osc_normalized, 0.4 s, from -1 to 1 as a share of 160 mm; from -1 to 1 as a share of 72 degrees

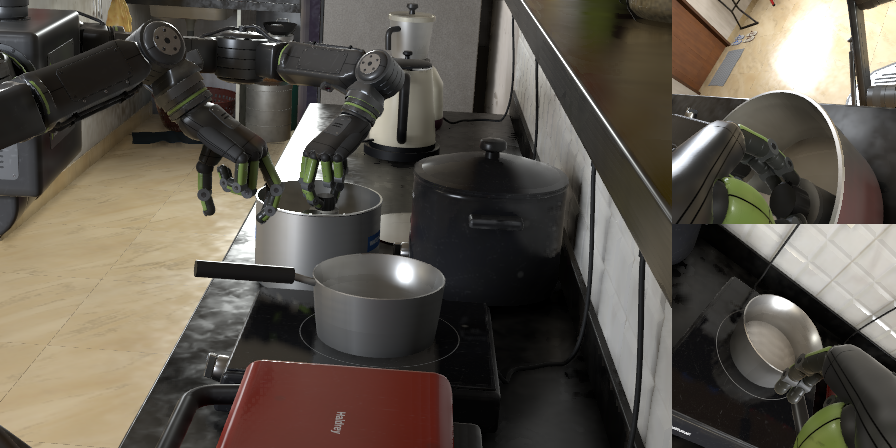R 399 -325 219, 0 0 -100, 98 -18 0, 56, tips 15 11 124, 24 83 126, 7 82 126, -10 40 66, -22 39 60. L 509 65 124, 1 0 -100, 72 70 1, 22, tips 14 -27 124, 24 -63 125, 6 -66 125, -10 -43 56, -22 -42 50. Base. Camera 513 -1697 635, 1 95 -30, 100 0 4

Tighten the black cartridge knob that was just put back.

[-0.002, 0.002, 0.001, 0.000, 0.000, 0.000, -0.18, 0.000, 0.000, 0.000, 0.000, 0.000, 0.000, 0.000, 0.000, 0.000, 0.000, 0.000, 0.000, 0.000, 0.000, 0.000, 0.017, -0.004, 0.002, 0.000, -0.004, 0.004, 0.85, 0.008, 0.078, 0.025, 0.002, -0.032, 0.013, -0.001, -0.046, 0.015, 0.000, 0.000, 0.000, 0.000, 0.000, 0.000, 0.000, 0.000, 0.000]
